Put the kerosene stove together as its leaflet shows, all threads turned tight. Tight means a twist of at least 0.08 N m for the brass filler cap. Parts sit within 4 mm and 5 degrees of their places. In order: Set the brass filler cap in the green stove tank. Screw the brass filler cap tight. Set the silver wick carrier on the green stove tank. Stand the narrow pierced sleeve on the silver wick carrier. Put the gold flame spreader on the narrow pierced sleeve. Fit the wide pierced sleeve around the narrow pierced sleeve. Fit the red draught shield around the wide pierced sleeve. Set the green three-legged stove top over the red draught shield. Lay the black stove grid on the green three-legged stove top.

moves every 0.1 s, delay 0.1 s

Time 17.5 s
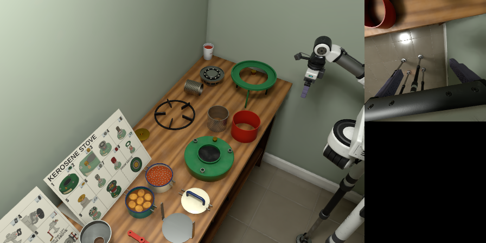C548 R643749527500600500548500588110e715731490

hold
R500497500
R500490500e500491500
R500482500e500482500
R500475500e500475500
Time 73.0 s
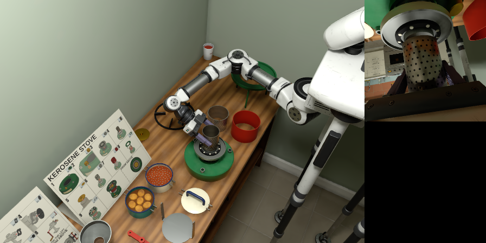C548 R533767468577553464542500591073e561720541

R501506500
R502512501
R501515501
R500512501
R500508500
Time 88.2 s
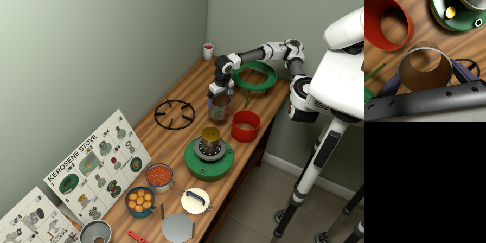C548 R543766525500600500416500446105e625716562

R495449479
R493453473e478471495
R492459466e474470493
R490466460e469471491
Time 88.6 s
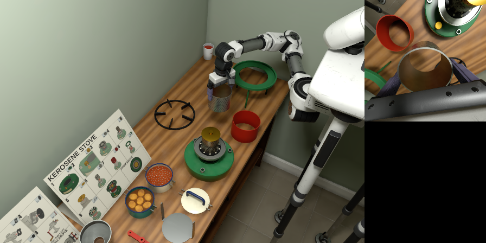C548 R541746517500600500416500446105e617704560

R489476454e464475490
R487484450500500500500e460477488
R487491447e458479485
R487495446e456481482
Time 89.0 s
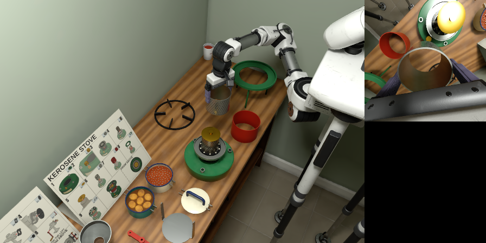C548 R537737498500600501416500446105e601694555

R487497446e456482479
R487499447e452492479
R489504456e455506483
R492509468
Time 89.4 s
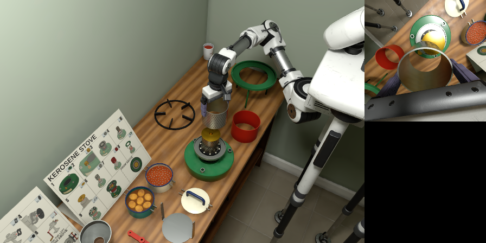C548 R532736476500600501416501446105e583691547

R495508483
hold
R500500499
hold
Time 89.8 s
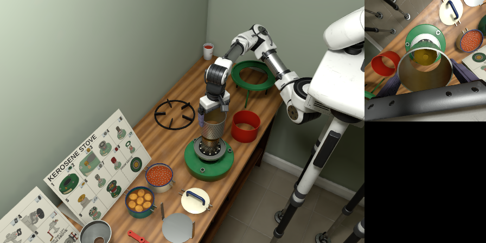C548 R530739470500600501416500446105e578692545

hold
R499514501
R498530501
R499545501e496519506
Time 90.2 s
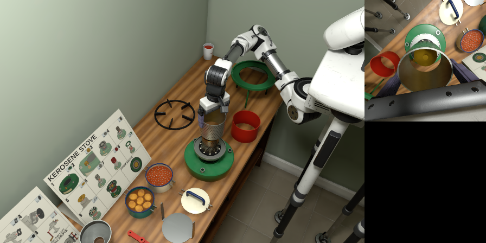C548 R530744470500600501416500446105e578695546

R499549500e496519505
R500547500e496519505
R500539500e496516503
R500523500e497511502
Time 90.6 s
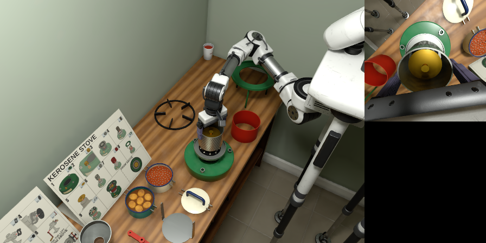C548 R529763470500600501416500446105e576702548

Re499505501
R500500500
hold
hold
R501504500
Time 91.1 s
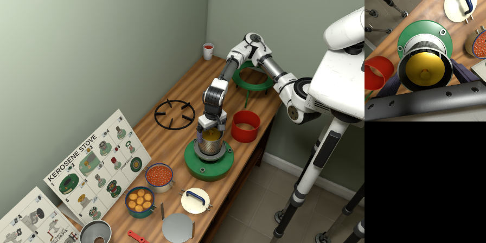C548 R529765470500600501416500446105e575703548

R501508500499500500500
R501510500
R500509500
R500505500
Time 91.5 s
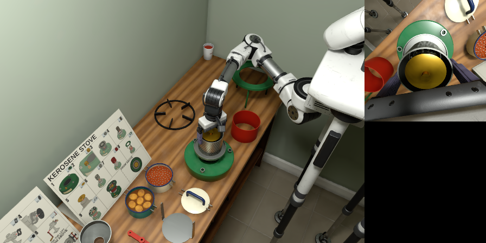C548 R530768470500600500416500446105e575706549

hold
hold
R500501500500500500510
hold
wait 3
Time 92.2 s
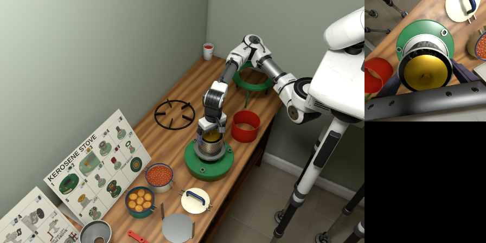C548 R530769470500600500416500446109e575706549

R500500500
hold
hold
R500484500e503490499
R501469502500501500460e507482499
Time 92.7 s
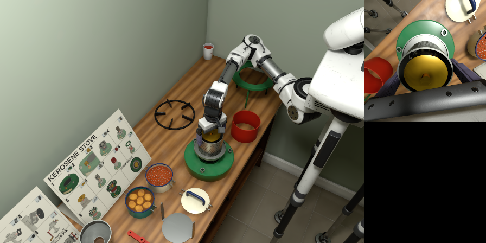C548 R530768470500600500416500446110e575705548

R504457508500504500460
R510458516500508500460
R519472530500515500460e540489515
R527490541500522500460e555496521
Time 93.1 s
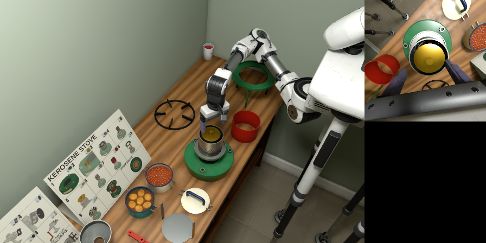C548 R533752476500600500410500456076e585698551

R532507547500527500460e564503522
R531517547500530500460e565507518
R530524546500532499460e564509513
R529526546500532499467e563510508
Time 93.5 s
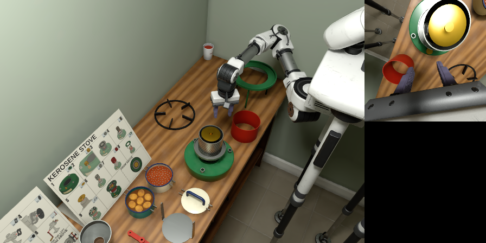C548 R546757495499600500400499495039e611700559

R529527545500531499500e562511504
R528528544500529500500e561512500
R527531543501526500500
R525533540501522500500
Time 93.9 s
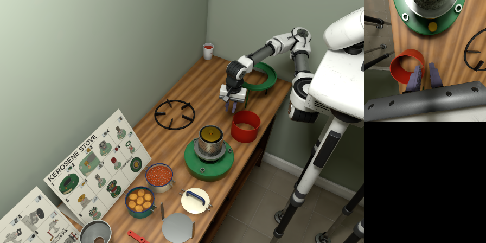C548 R557769513499600500406500535020e635706559

R520534530500514499500
R512532519
R505521509e507506499
R502508503501500500500e501500499
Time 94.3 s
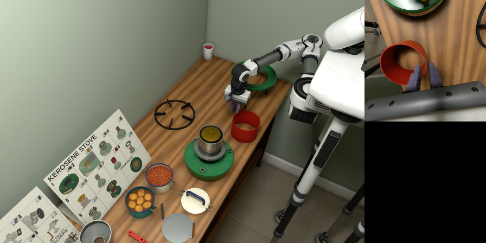C548 R563781522500600499411501546020e645712558

hold
hold
hold
R499509500
R499517500
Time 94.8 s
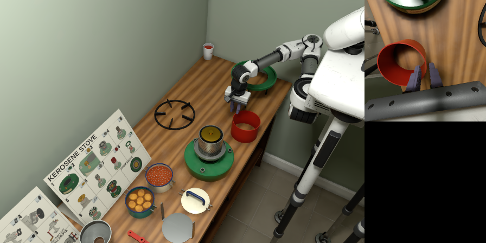C548 R563781522500600500411500546020e645712558

R499521500
R499518501
R500512500
R500507500
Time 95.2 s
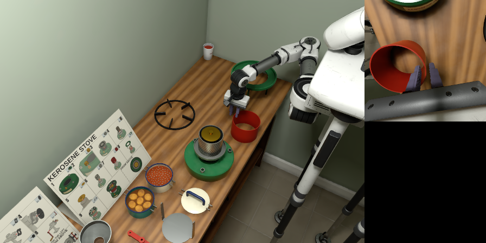C548 R563789522500600500411500546020e644716559

hold
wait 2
R500500500500500500480
hold
hold
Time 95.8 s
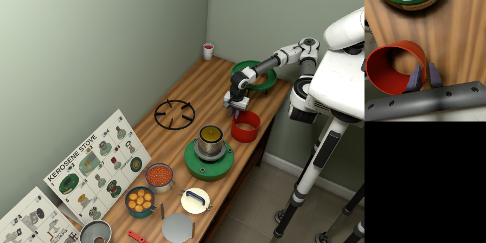C548 R563790522500600500411500546020e644717559

hold
hold
hold
hold
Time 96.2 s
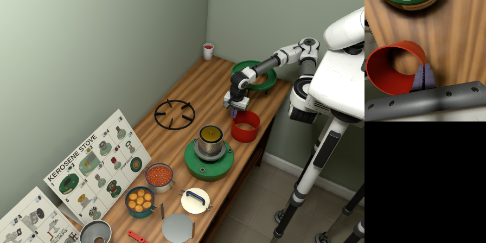C548 R563790522500600500411500546002e644717559

hold
R500490500
R500480500
R500468499e504481497
R499460499e502477496
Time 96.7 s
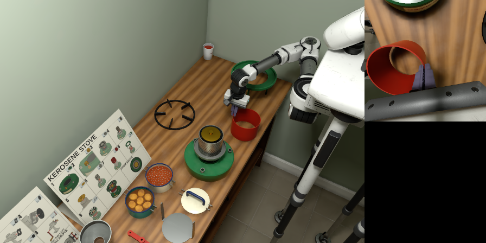C548 R563783522500600500411500546002e645713558

R498450498e501474495
R496444496e498474495
R493441493e492471495
R490442490e487471496
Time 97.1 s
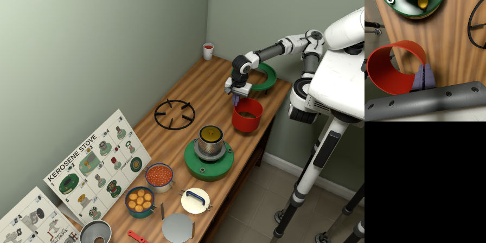C548 R561762521500600500411500546002e644702556

R485444486e480470496
R481447482e473471496
R474452476e462473497
R469459471e450485501
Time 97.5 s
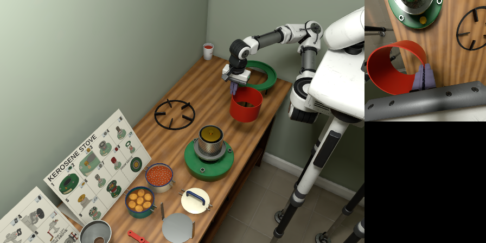C548 R554740514500600500411500546002e634691555

R463469466e440490501
R460479463e433498499
R457488461e433495493
R456494460e432500489
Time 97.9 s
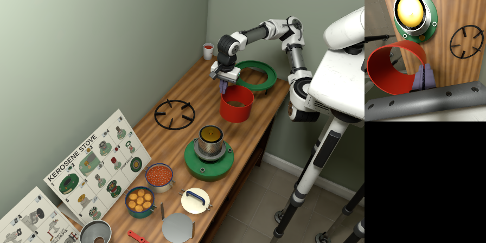C548 R538731499500600500411500546002e608688554

R456495460e434502485
R458497461e441500481
R463499466e453496479
R470502472e464494480
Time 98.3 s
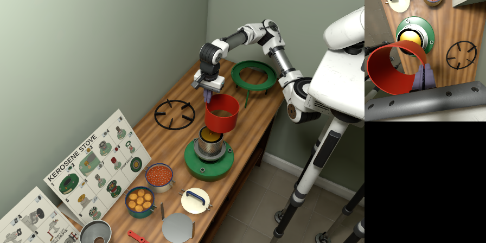C548 R521729484500600501411500546002e584687546

R479506481e476499486
R487508488e485501492
R494506495
R498502499
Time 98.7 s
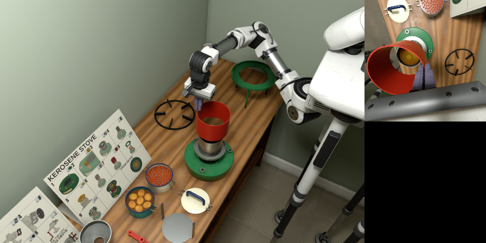C548 R515732478500600501411500546002e577687542

hold
hold
R500507500499499498500
R500515500498499498500
R500524500
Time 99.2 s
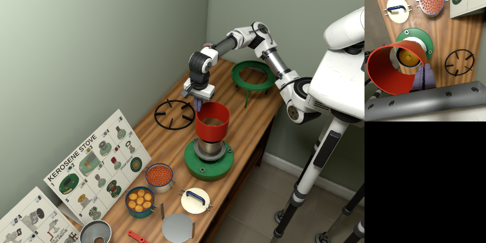C548 R515734478501600500411501546002e576689543

R500529500499500499500e498512504
R500535500e497513504
R500538500e496515504
R500536500e496515504
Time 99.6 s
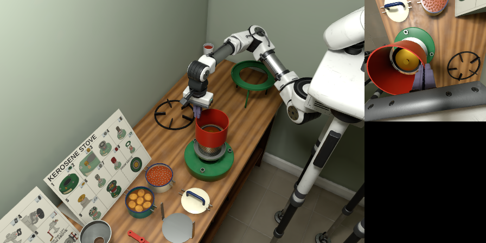C548 R515746478502600499411502546002e575695545

R500530500
R500522500
R500515500
R500508500
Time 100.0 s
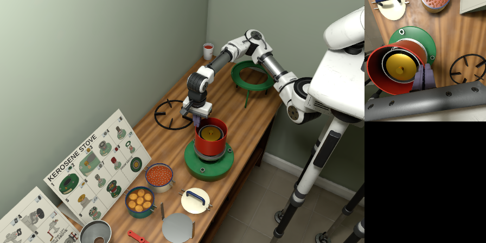C548 R515758478502600499411502545002e574699546

hold
hold
hold
R501503499
R501506499501501500500
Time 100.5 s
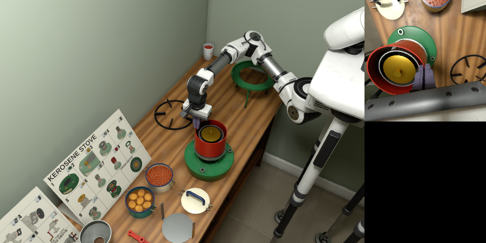C548 R515759478502600499411502545002e574700546

R501508499
R501507500
R500505500
hold
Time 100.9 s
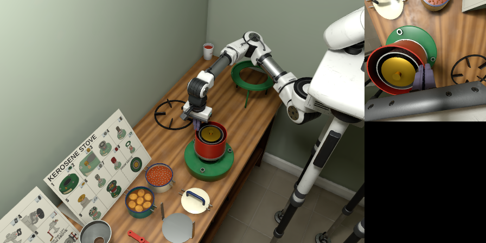C548 R515763478501600500411501546002e574701546

hold
hold
R501500500500500500510
R501499500500500500506
R500499500
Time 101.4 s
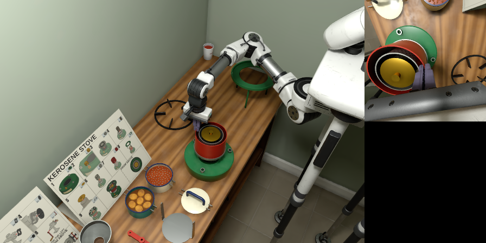C548 R515763478501600500411501546002e574701546

hold
hold
hold
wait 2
R504486506500499500500e508492502
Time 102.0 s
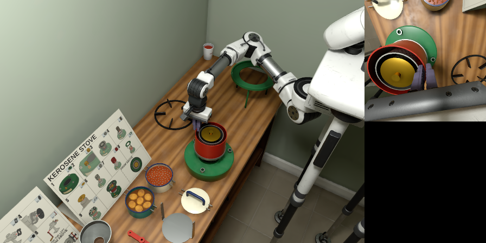C548 R515763478501600500411501546006e574701546

R508474513500498500540e517488506
R517474527500495500540e531491514
R524486539500492500540e542501521
R528497547500489500540e550508524
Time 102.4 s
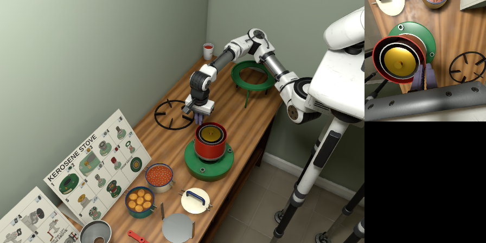C548 R519755485501600500409501542006e585698551

R528502548500487500540e551513522
R529504548500486500536e551514518
R529504548500485500500
R529505548501484500500
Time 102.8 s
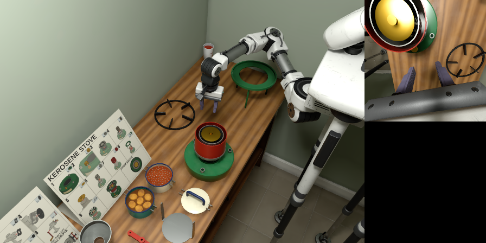C548 R531755504501600499403501525061e606704559

R529505547501484500500e549518508
R528505547501483500500e550516505
R528504547500483500500e548514501
R529504548500483500500e548517499
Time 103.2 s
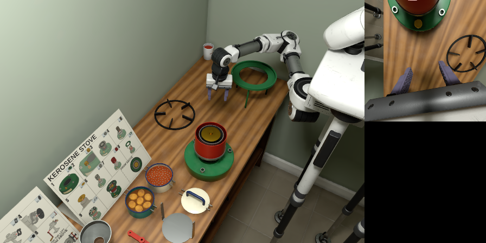C548 R542757523500600500400500502062e626711562

R529504548500484500500e545514496
R528505547500484500500e545500492
R528505547501484500500e542496490
R529504548501485500500e539500489
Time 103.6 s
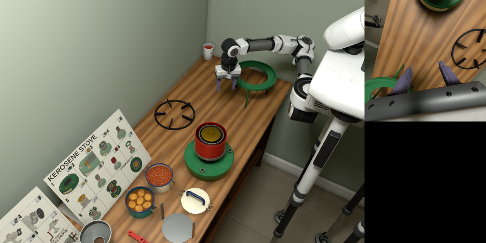C548 R554759542500600499402500480062e644713559

R529504547500487500500e534508490
R528505548500489500500e528511491
R527504546501490500500e523510492
R524504540501494500500e520506492
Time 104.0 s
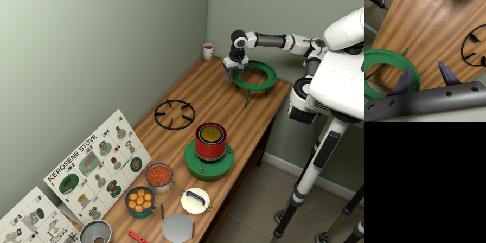C548 R565761561500600499407500463062e655717555

R519503532
R511502518
R504500507
hold
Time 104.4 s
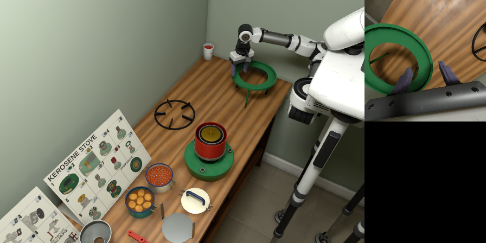C548 R572762572500600500408500460062e659718554

hold
R499515500500499500500
R499529500
R499535499
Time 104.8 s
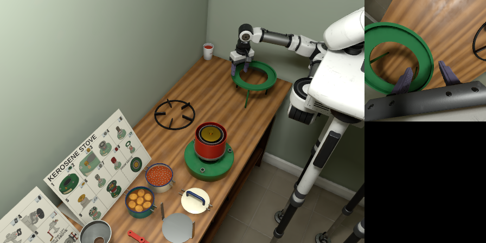C548 R572765572500600500409500459062e659722554

R499530500e501514500
R499520500e501507500
R500510500
hold
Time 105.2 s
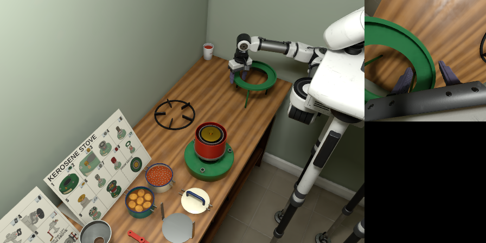C548 R571776572500600500409500459062e660726554

hold
R500500500500500500460
R500500500500500500460
R500500500500500500460
hold
